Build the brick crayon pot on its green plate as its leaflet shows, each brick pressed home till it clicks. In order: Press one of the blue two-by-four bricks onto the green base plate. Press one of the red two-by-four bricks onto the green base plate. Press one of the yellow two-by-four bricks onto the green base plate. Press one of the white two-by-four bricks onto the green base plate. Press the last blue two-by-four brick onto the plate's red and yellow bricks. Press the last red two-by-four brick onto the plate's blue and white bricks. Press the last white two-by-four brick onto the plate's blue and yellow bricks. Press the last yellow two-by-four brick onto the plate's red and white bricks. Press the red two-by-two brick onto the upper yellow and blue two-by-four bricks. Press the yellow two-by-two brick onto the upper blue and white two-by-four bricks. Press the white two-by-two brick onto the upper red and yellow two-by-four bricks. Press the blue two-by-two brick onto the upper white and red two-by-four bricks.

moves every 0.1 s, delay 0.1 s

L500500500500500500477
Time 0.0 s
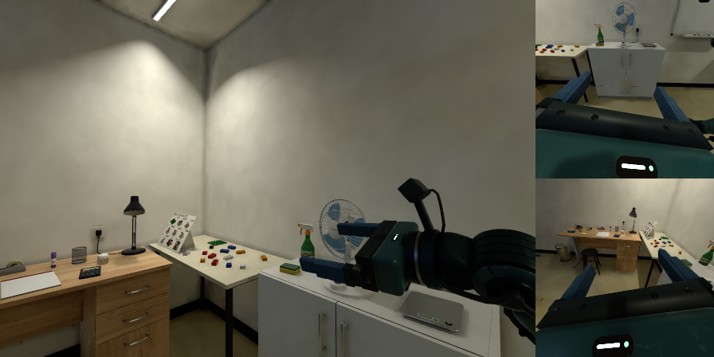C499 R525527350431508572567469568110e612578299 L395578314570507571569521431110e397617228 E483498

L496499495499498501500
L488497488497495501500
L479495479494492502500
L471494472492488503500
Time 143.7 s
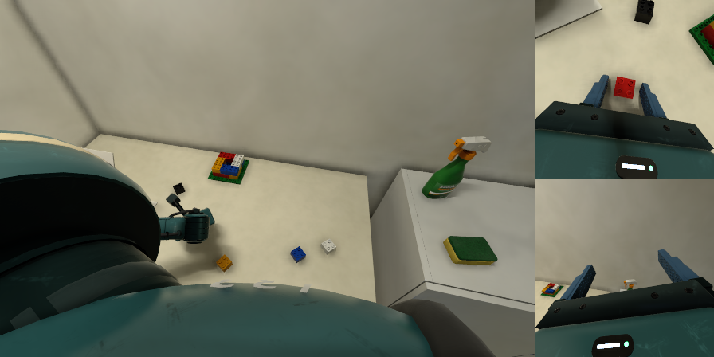C548 R610507291510508599595469493110e628558192 L440662349464576555584500554055e400583294 E533548

L500500500
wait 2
L500500500500500500460
L500500500500500500460
L500500500500500500460
L500500500500500500460
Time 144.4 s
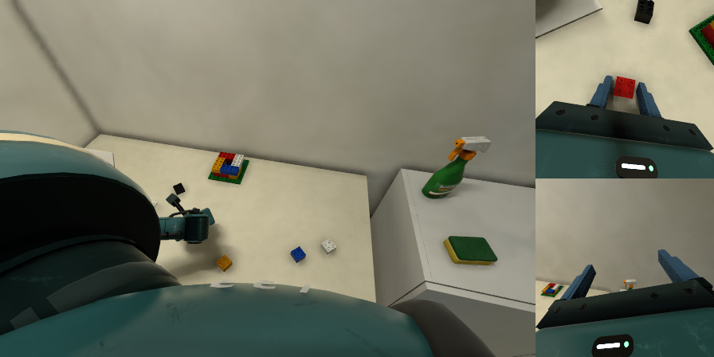C548 R610507291510508599595469493110e628558192 L440662349464576555584500554034e400583294 E533548

L500500500500500500465
hold
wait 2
L500490500
L501478502500502500500
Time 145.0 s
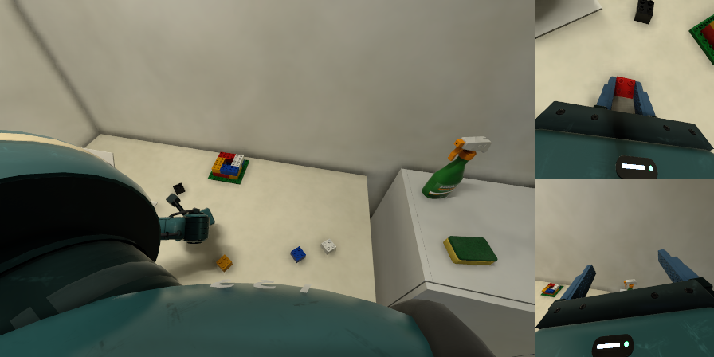C548 R610507291510508599595469493110e628558192 L440662349464576555584500554030e400583294 E533548

L503466508500506500500
L505462514501510500500
L508468521501514500500
L510478527500518500500
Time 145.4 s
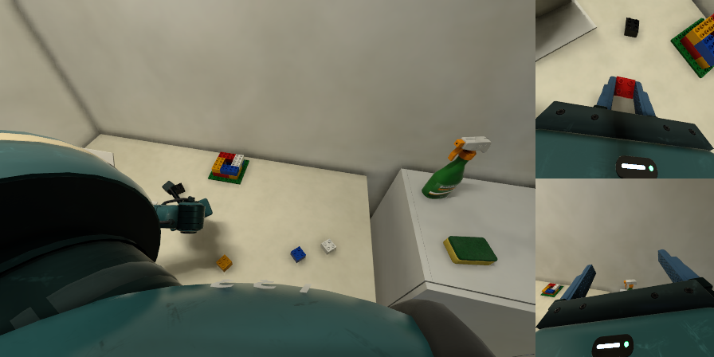C548 R610507291510508599595469493110e628558192 L442648353470575559589500545030e395570300 E533548

L511484534500520500500
L511486539500520500500
L511488544500519499500
L511489549500519499500
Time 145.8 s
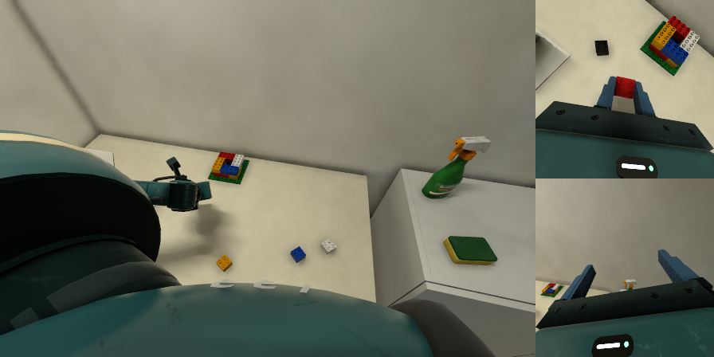C548 R610507291510508599595469493110e628558192 L446642368487575565598501519030e395562305 E533548

L512490552500519499500
L512491555501518500500
L511495555500517500500
L510499553500515499500
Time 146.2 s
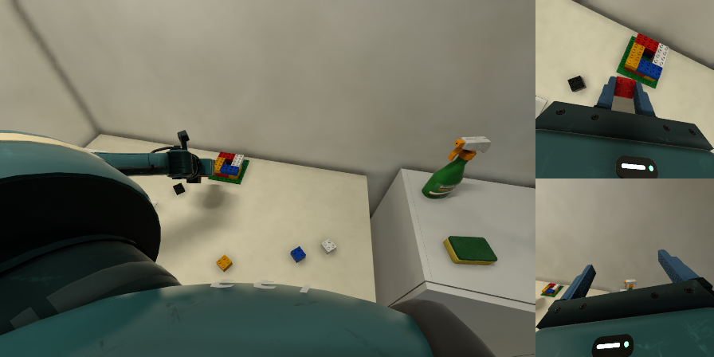C548 R610507291510508599595469493110e628558192 L450638387502575566600500496030e397562309 E533548

L508508542500512499500
L505517529500508500500
L503521515500504500500
L501518506
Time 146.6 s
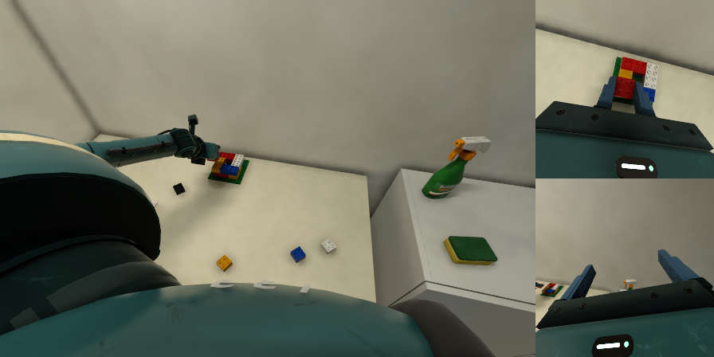C548 R610507291510508599595469493110e628558192 L453642406515576564597500478030e406571314 E533548

L500512501
hold
hold
L501501499
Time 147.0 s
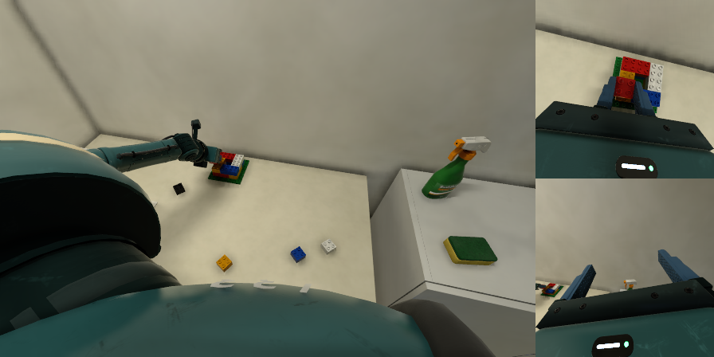C548 R610507291510508599595469493110e628558192 L453646407515576564597500477030e408573315 E533548

hold
hold
hold
L501502498
L502504497
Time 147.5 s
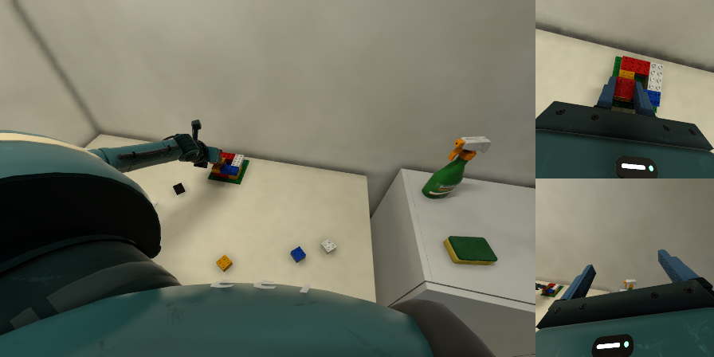C548 R610507291510508599595469493110e628558192 L454647406515576564597500477030e408573314 E533548

L503505496
L503505496500499500500
L502505497
L501505499
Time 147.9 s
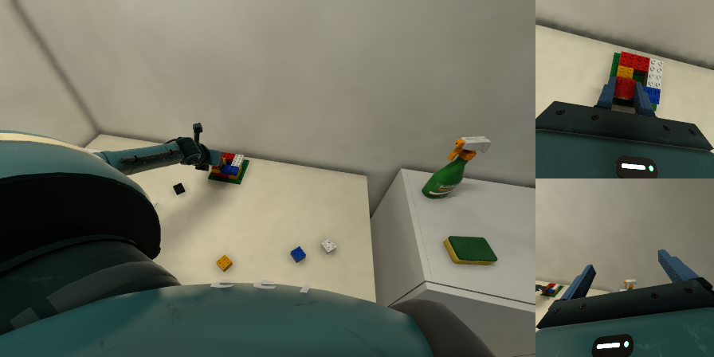C548 R610507291510508599595469493110e628558192 L455649405515576564598500478030e408575314 E533548

hold
hold
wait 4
L499500501500500501500
L499501501
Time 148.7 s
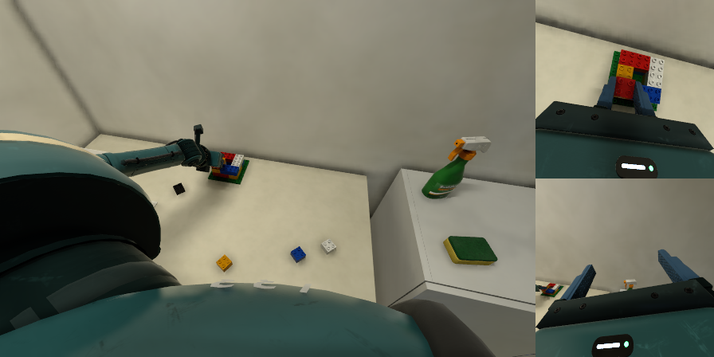C548 R610507291510508599595469493110e628558192 L455649405514576564598500478030e409575314 E533548

L500502500
L500502500
L500503500
L500503500
